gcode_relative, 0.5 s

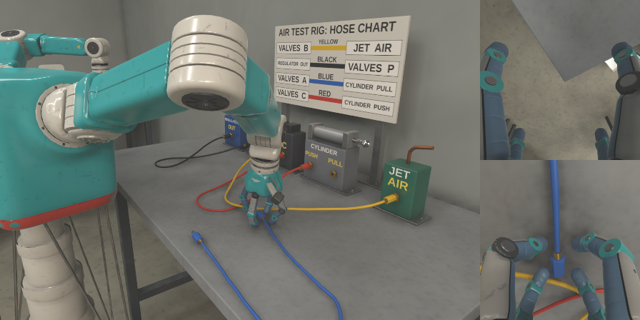R 321 -454 16, 11 14 -98, -21 97 12, 40, tips 0 -27 123, 26 0 123, 0 27 123, -27 0 124. L 369 326 171, 0 0 -100, 0 -100 0, 126, tips 0 73 123, 73 0 123, 0 -73 123, -73 0 123. Base. Camera -237 -903 385, 70 64 -31, 67 -74 -1

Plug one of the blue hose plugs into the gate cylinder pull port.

T1 G91 G1 X2.4 Y-1.0 Z-1.8 A-0.1 B-0.1 C0.9 S30.7
T1 M100 (thumb) 0.0 5.4 0.0
T1 M100 (index) -5.1 0.0 -1.3
T1 M100 (middle) 0.0 -3.9 -0.1
T1 M100 (ring) 6.4 0.0 -1.0
